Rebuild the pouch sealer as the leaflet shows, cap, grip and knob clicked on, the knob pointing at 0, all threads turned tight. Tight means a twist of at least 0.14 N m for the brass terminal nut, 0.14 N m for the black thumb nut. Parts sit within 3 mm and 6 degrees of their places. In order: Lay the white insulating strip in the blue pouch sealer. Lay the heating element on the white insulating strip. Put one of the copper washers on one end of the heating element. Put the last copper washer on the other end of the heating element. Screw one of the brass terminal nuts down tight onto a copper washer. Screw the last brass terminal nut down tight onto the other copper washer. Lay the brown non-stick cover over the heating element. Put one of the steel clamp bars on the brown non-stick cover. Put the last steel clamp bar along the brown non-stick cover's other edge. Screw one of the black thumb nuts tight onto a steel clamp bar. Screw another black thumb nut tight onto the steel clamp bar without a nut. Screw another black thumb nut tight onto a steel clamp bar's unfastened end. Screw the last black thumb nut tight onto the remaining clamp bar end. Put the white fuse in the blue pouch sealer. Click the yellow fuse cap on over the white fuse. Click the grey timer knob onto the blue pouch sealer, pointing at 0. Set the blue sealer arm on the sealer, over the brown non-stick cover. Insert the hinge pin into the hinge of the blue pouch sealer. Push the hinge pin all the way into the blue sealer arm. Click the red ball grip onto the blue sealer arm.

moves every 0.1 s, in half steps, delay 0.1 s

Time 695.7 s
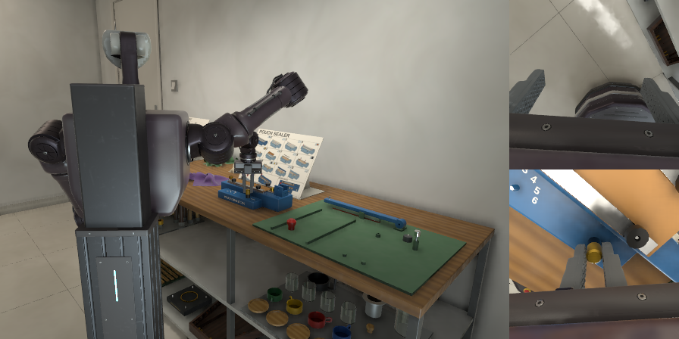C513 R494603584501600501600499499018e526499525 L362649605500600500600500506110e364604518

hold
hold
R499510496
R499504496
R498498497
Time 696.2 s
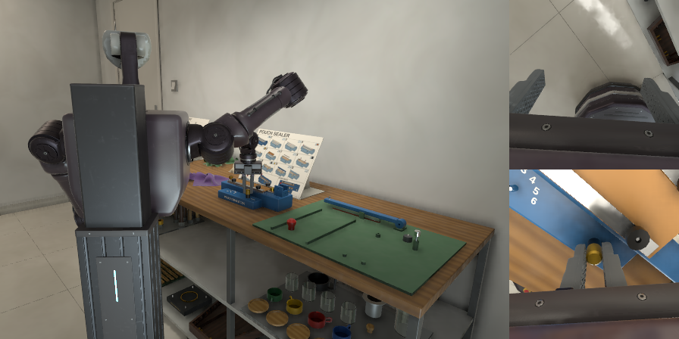C513 R494604584501600500600499499017e526500525 L362649605500600500600500506110e364604518

R498492497
hold
hold
R498492497500498500513
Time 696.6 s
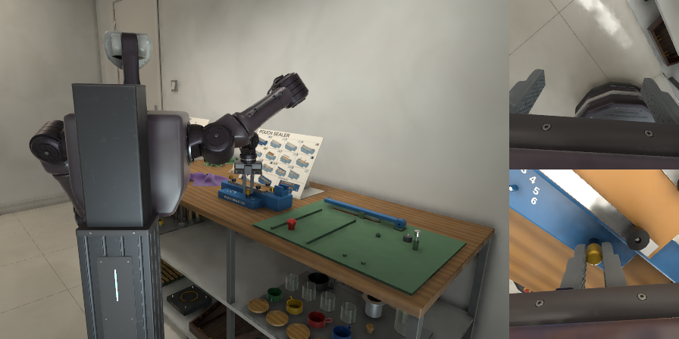C513 R494604584500600500600500499017e527499525 L362649605500600500600500506110e364605518

hold
hold
hold
hold
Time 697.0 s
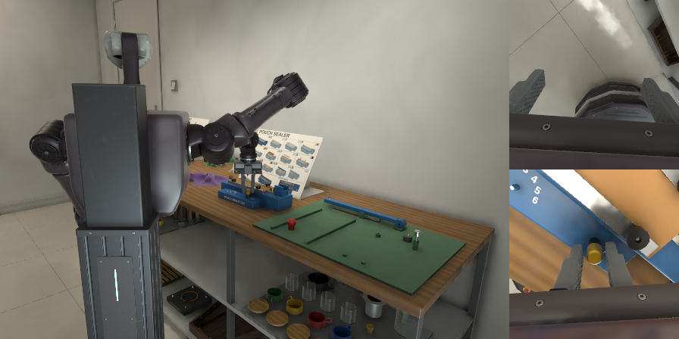C513 R493603583500600500600500500030e527499524 L362648605500600500600500506110e364604518

hold
R500496500
R499480498
R500460497
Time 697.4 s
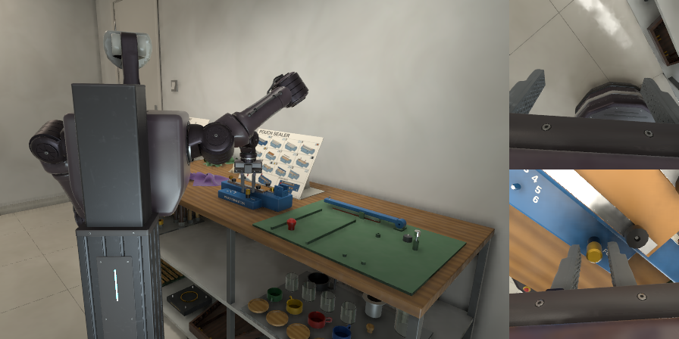C513 R494601584500600500600500500030e527499524 L362649605500600500600500506110e364604518

R502442493
R513430488
R537432473500496500500
R561444458500492500500e519488434
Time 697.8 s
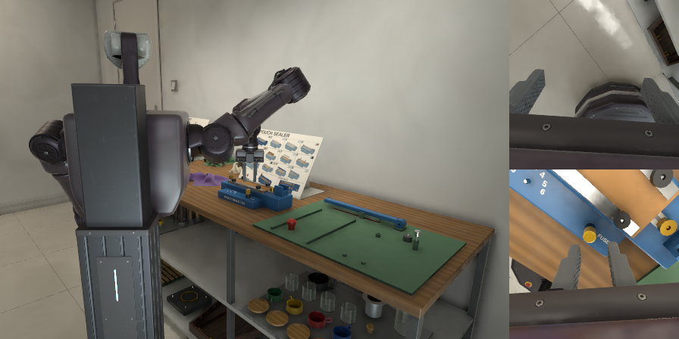C513 R498588581500600500600500501030e529495515 L362649605500600500600500506110e364604518

R577472446500490500500e517490428
R588496441499490498500e510488429
R590508440499490498500e509498431
R588510438499490498500e512506435
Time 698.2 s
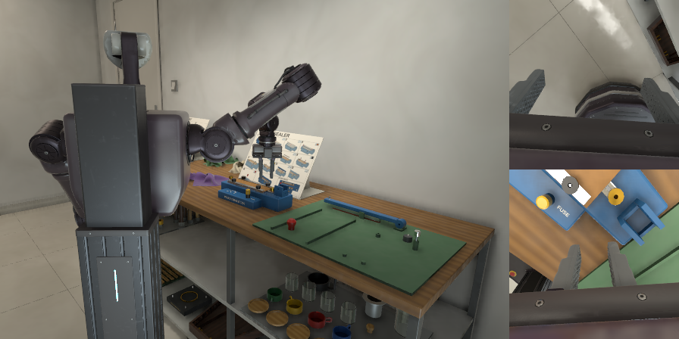C513 R516585569500600501600500509030e533494498 L362649605500600500600500506110e364605518

R588512438499490498500e508506440
R591512438499490498500e500498446
R591510438499490498500e492492451
R588510438500490497500e491494457
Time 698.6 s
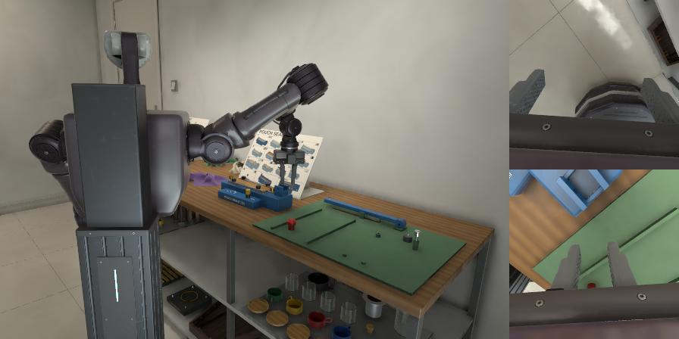C513 R536588557499600500599501517030e533495485 L362649605500600500600500506110e364604518

R588510438500490497500e493500463
R588510441499490498500
R588512441500490500500
R588510441500490500500
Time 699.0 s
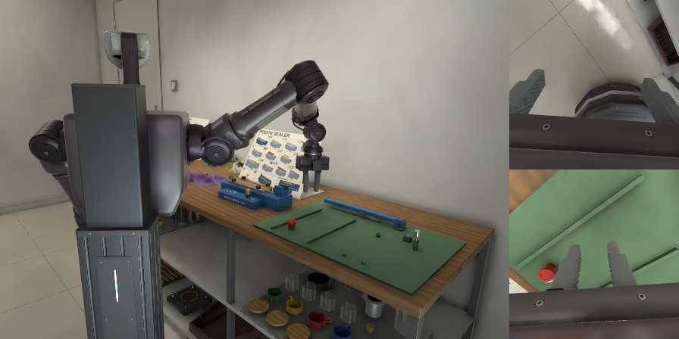C513 R556591544499600500597501525030e531494477 L362649605500600500600500506110e364604518

R588510438499490498500
R588510438500490497500
R588510441500488497500
R588510441499488498500
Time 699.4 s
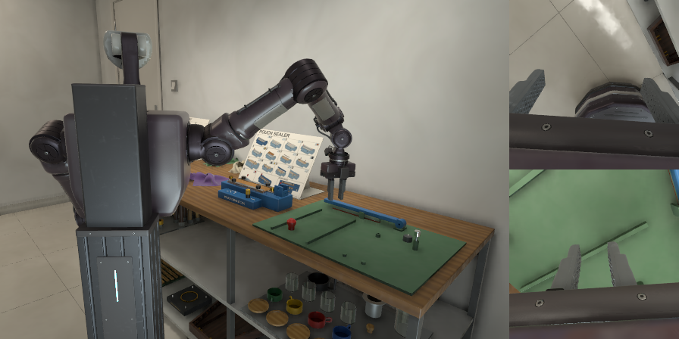C513 R577593531500600500595500533030e531494477 L362649605500600500600500506110e364604518

R587510439500490500500
R588510441500490500500
R588510441500490497500
R587512439500490497500
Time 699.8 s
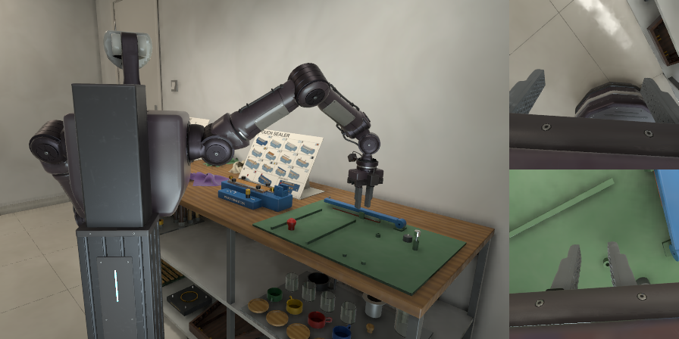C513 R599596517500600500591500541030e534497481 L362649605500600500600500506110e364604518

R585510440500490500500
R585510443500490500500
R577508449500492497500
R564506456500492497500
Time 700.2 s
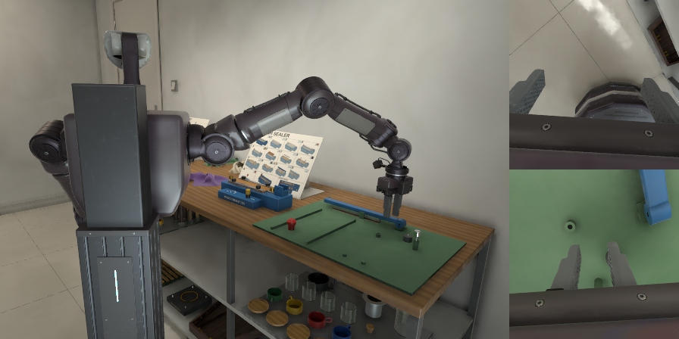C513 R617599506500600500588500547030e540506488 L362649605500600500600500506110e364604518

R548504465
R533504474499496498500
R517502485
R504498495
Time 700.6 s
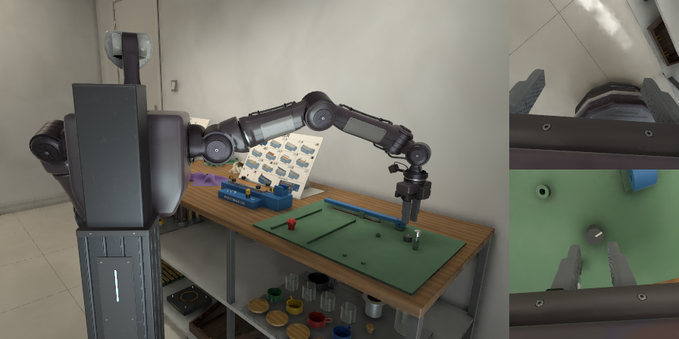C513 R624600502500600500587500550030e543514492 L362649605500600500600500506110e364604518

hold
hold
R496510498502500499513
R497520500
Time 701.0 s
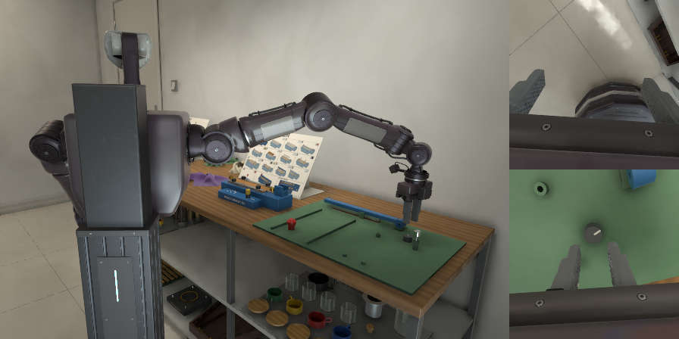C513 R624602502500600500587500550030e543514492 L362649605500600500600500506110e364604518

R497526500
R496524498500502500500
R496524498
R498524497
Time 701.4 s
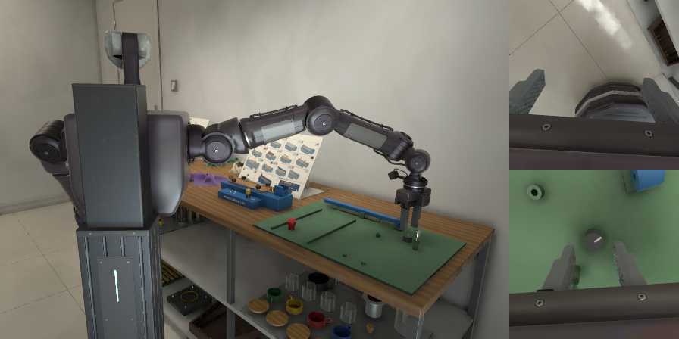C513 R624607502500600500587500549043e544517491 L362649605500600500600500506110e364604518

R496526498
R497528500
R499526498
R498522497
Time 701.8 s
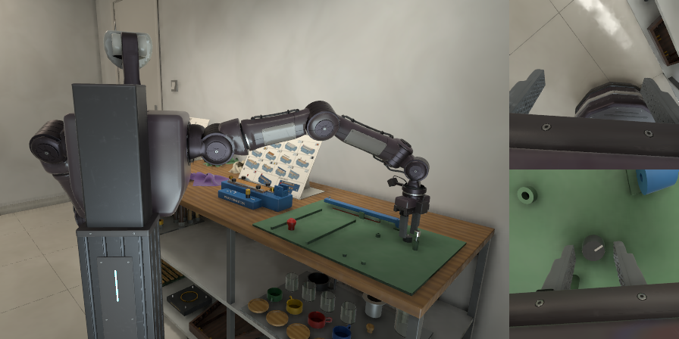C513 R623614502500600500587500549043e545521492 L362649605500600500600500506110e364604518

R496512498
hold
hold
hold
R499498498500500500460
